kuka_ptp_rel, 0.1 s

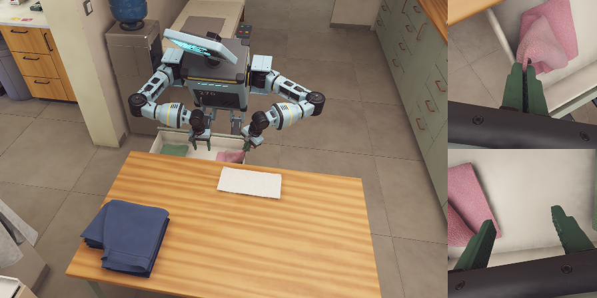R joints 116 22 -97 115 -99 79 -86, 401 -24 780, 0 9 -100, 0 -100 -9, 67. L joints 115 63 -87 125 -86 74 -155, 427 217 838, 0 -31 -95, -58 -78 25, 3. Torso joints 330. Base. Camera 1671 326 2033, -71 -13 -69, -17 98 0

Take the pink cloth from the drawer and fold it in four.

R: PTP_REL {A1 -0.87, A2 -1.90, A3 -0.40, A4 -1.90, A5 -0.81, A6 -0.41, A7 0.18}
L: PTP_REL {A1 -0.18, A2 0.51, A3 0.09, A4 -0.18, A5 0.09, A6 -0.33, A7 -0.08}
L: GRIP(0.0)
